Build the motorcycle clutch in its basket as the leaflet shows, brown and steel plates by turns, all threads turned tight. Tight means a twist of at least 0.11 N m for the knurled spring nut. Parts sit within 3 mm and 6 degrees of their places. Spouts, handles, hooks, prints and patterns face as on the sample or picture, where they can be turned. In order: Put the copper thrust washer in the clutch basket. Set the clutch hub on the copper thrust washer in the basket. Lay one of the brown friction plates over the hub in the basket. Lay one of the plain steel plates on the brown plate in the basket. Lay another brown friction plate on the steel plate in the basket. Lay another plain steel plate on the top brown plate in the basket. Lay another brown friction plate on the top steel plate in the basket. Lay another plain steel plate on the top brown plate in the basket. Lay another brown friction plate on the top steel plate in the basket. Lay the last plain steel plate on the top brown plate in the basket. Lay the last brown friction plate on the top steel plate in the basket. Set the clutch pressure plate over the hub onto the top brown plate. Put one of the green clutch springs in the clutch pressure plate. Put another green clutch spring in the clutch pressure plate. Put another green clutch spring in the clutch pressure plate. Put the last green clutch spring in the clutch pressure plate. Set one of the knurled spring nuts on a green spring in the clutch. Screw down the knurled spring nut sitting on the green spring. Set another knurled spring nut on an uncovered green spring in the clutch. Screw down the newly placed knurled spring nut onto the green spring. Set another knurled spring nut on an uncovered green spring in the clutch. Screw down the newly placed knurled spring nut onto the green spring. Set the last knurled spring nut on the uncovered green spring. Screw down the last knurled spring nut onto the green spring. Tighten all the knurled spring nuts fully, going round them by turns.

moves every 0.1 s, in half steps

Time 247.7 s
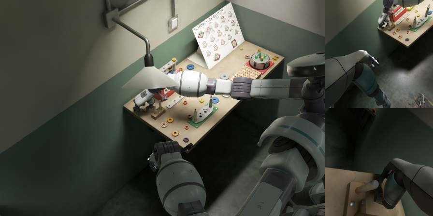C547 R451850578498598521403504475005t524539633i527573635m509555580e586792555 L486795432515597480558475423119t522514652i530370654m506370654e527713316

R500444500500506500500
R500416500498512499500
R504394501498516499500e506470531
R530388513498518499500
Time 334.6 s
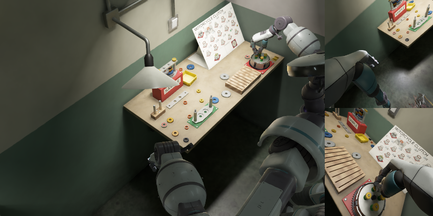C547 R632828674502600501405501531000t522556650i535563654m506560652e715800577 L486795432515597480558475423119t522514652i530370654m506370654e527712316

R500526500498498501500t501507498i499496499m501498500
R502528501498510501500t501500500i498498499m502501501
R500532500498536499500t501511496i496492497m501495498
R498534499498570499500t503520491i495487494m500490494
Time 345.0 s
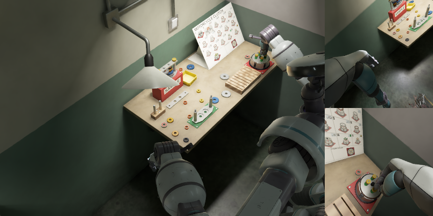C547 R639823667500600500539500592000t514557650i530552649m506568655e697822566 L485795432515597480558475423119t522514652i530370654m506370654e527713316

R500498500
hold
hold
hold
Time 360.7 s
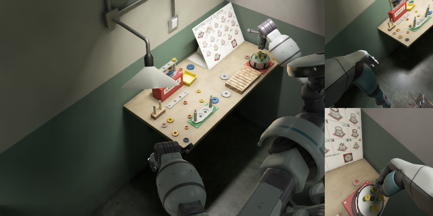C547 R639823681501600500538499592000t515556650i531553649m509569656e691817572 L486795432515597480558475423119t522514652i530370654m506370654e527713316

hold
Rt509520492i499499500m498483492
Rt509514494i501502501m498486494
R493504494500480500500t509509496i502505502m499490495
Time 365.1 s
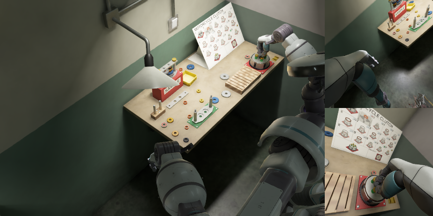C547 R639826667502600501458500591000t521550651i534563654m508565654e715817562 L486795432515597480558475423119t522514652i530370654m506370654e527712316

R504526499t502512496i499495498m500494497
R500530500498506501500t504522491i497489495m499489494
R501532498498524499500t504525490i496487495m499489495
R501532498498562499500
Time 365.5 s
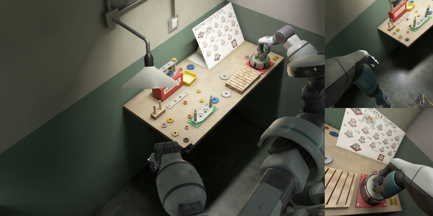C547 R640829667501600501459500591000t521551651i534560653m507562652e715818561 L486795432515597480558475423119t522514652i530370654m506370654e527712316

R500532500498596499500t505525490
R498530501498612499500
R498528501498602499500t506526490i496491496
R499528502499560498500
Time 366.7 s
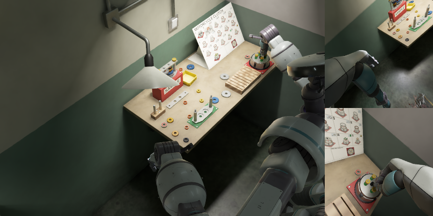C547 R640823667501600500538500592000t520555651i533560654m509563653e693824564 L486795432515597480558475423119t522514652i530370654m506370654e527713316

Ri497490495
hold
Rt505522489i497491495m498489494
R507502506500476500500t504514493i498494497m498492496
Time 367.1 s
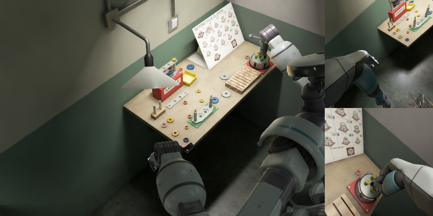C547 R639823667501600500538500592000t520555651i533561653m509563653e692824564 L486795432515597480558475423119t522514652i530370654m506370654e527713316

R516508517500444500500t503507496i500498499m499496498
R525510522500426500500t502499499i501501501m500500501
R526510524499420502500t502495501i501504502m500502502
R524510524501420502500
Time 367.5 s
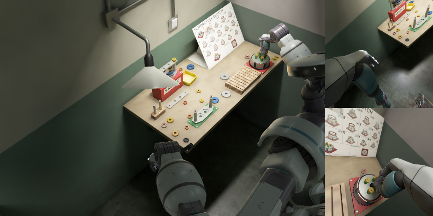C547 R643825671502600500491501600000t521552651i535563654m508564654e707820563 L486795432515597480558475423119t522514652i530370654m506370654e527712316

R524510524501422502500
R518514518501444502500t501500500i500500499m500500499
R508520509499476504500t502512495i499494497m500494496
R502528501498498501500t503522491i497489495m499489494
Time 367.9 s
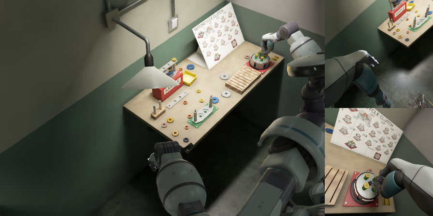C547 R647828675501600500453500588000t522551651i535564654m507563653e716815563 L486795432515597480558475423119t522514652i530370654m506370654e527712316

R500530500500510500500t503524490i496487495m499489495
R498530499500540500500t502520492i496488496m500492496
R499530502498578499500t503521492i496488496
R499530504498602499500t504521491m501493496
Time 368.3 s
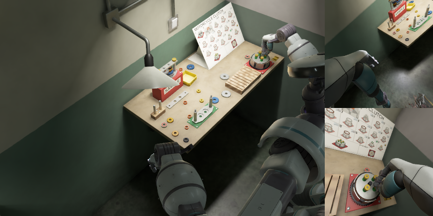C547 R647829674500600500481500598000t520554650i535560654m506561652e710819562 L486795431515597480558475423119t522514652i530370654m506370654e527713316

R497528503499612498500t504522491i496489495m501491495
R497528503501586498500t505523491i495490495m501489494
R498526506501542498500
R500516506499512498500t506521491i495492496
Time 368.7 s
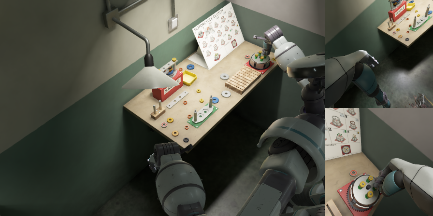C547 R646829673500600501537499593000t519558650i535558653m507567654e695824563 L485796431515597480558475423119t522514652i530370654m506370654e527713316

R502500509
R501482511m500483493
R502464509
R502458507
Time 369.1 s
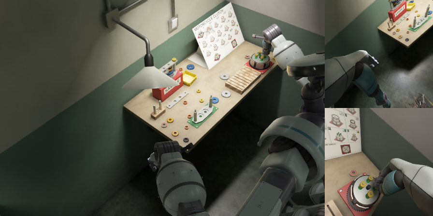C547 R646828674502600498537501593000t519560650i534559653m506567656e694823565 L486795433515597480558475423119t522514652i530370654m506370654e527713316

R505464504t505517492i496492495
Ri497491495
Ri497490495
hold
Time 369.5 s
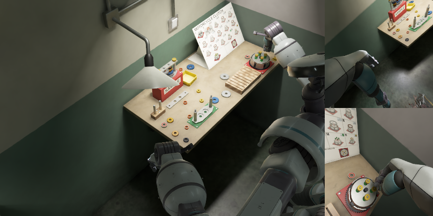C547 R647823674501600500538500592000t519560649i534560653m507565655e694822566 L486795432515597480558475423119t522514652i530370654m506370654e527713316

hold
hold
R500500500t505514494i497492496m501487493
R499500502t503507496i499496498m500491495
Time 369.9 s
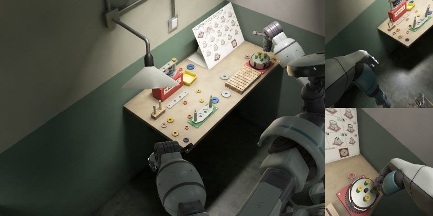C547 R647823674501600500538500592000t520560650i533561653m508565655e694822566 L486795432515597480558475423119t522514652i530370654m506370654e527713316

Rt502499499i500499500m500495497
Rt501492501i501502501m499498499
Rt501491502i501503502m500499500
R500500500500494500500t501492502i502504501m499500500
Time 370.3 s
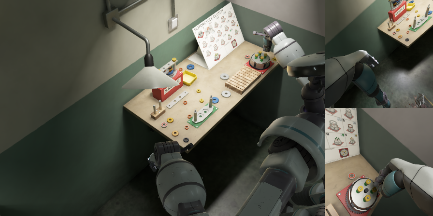C547 R646823675501600500538500592000t520556649i535562654m507565655e694822566 L486795432515597480558475423119t522514652i530370654m506370654e527713316

R494504507500474500500t501491502i502505501m499504500
R488508513500452500500t500489502i502511502m500509501
R485508516500442500500t500489501i501511501m501511500
R485508515499446502500t500493501m501507500
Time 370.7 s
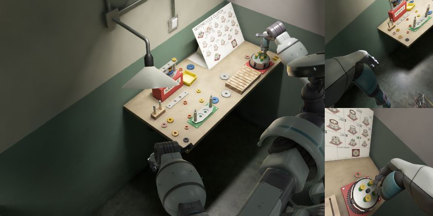C547 R644824677502600500509500600008t521544652i537573656m507573655e700820566 L486795432515597480558475423119t522514652i530370654m506370654e527713316

R491504510501468502500i498502499m501503500
hold
Rt500500501i498500499m501500500
hold
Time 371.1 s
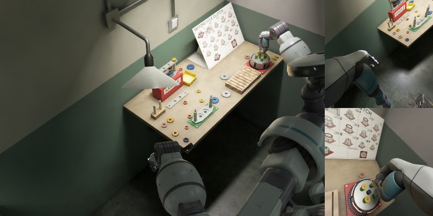C547 R643825678501600501495500600014t521540652i535575655m508576655e702819566 L486795432515597480558475423119t522514652i530370654m506370654e527713316

Ri499500500
Rt500501500i499499500m501499499
R502500499
hold
hold
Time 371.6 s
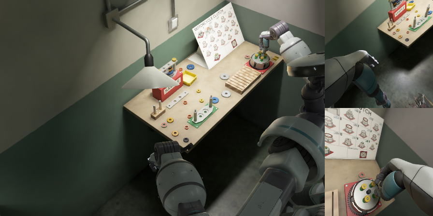C547 R643825678501600501495499600013t521541653i534574655m509574654e702819566 L486795432515597480558475423119t522514652i530370654m506370654e527713316

R499500502500494500500t500499500i500499500
R493504509500474500500t500503500i500495500m500496500
R488506513500454500500t500504500i500494500m500495500
R485508516500444500500i500494499
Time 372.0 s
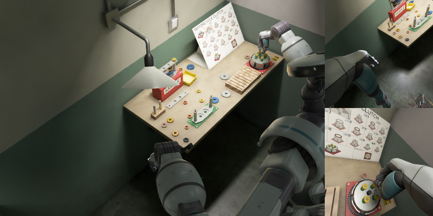C547 R642825679501600501477500597008t521543653i534570655m509572654e705817567 L486795432515597480558475423119t522514652i530370654m506370654e527713316

R485510515500444500500t500504500i500494499m500495500
R491516510499464502500t500504500i500496500m500495500
R497524503498488501500m500495500
R498528499498504501500t500504500
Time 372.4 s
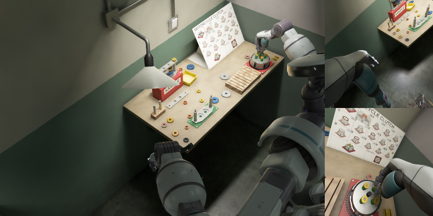C547 R639828682501600500453500588000t521547653i534565655m509565654e708814569 L486795432515597480558475423119t522514652i530370654m506370654e527713316

R501534498500518500500t500504500
R501534498498552499500t501504499i499497499m499499500
R501534498496586501500t502515495i498492497m499494498
R498534499496606501500t504525490i497488495m498488495
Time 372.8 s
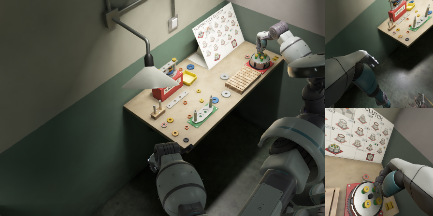C547 R640828682500600501487499599000t519550653i533563654m509565653e701818568 L486795431515597480558475423119t522514652i530370654m506370654e527713316

R496532499498608499500t505527488i497488494m499487495
R496530499499572498500i497488495
R497528497499530498500
R497516497m497488495
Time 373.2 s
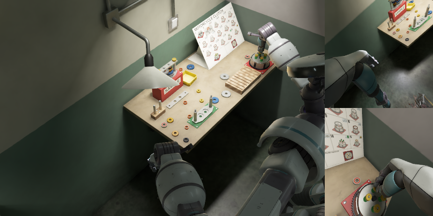C547 R640828682501600502538498593000t518550652i534560653m511564653e687821569 L486796432515597480558475423119t522514652i530370654m506370654e527713316

R497498497
R496480499
R497466497
R499464498i497491495m499488494
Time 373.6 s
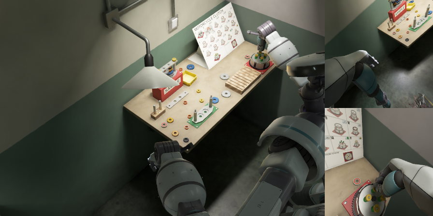C547 R639825682501600501538499592000t519553652i533559653m508563653e686820571 L486795433515597480558475423119t522514652i530370654m506370654e527713316

Rm499488494
R502500501498500499500
hold
R499500502t506524490i497492496m500489494
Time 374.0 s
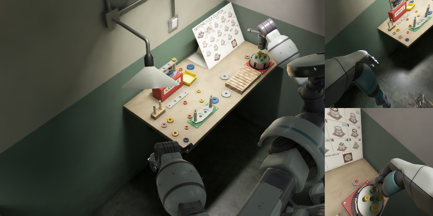C547 R639823682501600500538500592000t519553651i533559653m507563653e686819571 L486795432515597480558475423119t522514652i530370654m506370654e527713316

R507488496500492500500t504512494i499501499m501497497
R518472488500480500500t503486501i502520503m501518501
R534466483500466500500t503468502i503532504m501533502
R546470478500454500500t502465503i502533502m500530502
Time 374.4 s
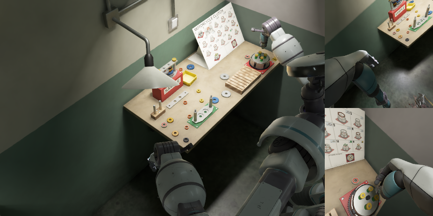C547 R643818680501600500525500597014t522543652i535576655m509578654e692818570 L485795432515597480558475423119t522514652i530370654m506370654e527712316

R553474476499450502500t500474501i499522499m500521501
R553474474499448502500t499489500m500507500
R551472473499448502500
R549472473499448502500
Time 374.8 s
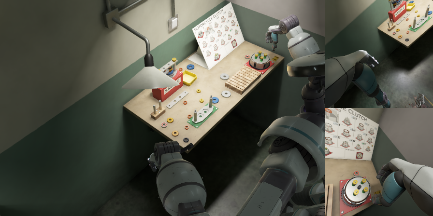C547 R654812674501600501487499599060t521518653i534598655m509598655e709817565 L486795432515597480558475423119t522514652i530370654m506370654e527712316

R541476479500456500500
R534482485500466500500
R519490491498480501500
R507498498498494501500
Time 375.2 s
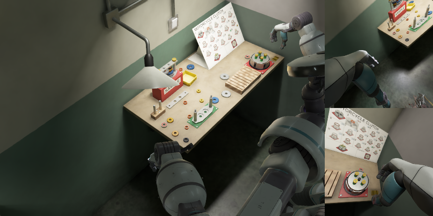C547 R661808670500600501462499592061t521517653i534598654m509598655e717814563 L486795432515597480558475423119t522514652i530370654m506370654e527712316

hold
hold
hold
hold
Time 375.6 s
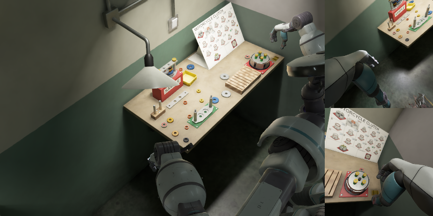C547 R661808671500600500462500592061t521517653i534598654m509598655e717814563 L486795432515597480558475423119t522514652i530370654m506370654e527713316

hold
hold
hold
hold
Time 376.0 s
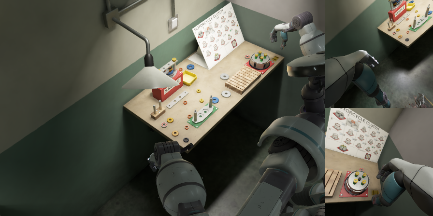C547 R661808671500600500462500592061t521517653i534598654m509598655e717814563 L486795432515597480558475423119t522514652i530370654m506370654e527713316

hold
hold
hold
hold
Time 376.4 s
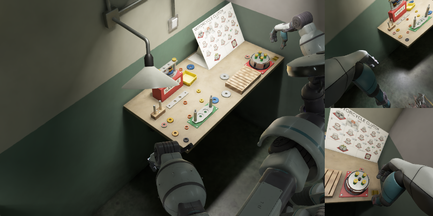C547 R661808671500600500462500592061t521517653i534598654m509598655e717814563 L486795432515597480558475423119t522514652i530370654m506370654e527713316

done
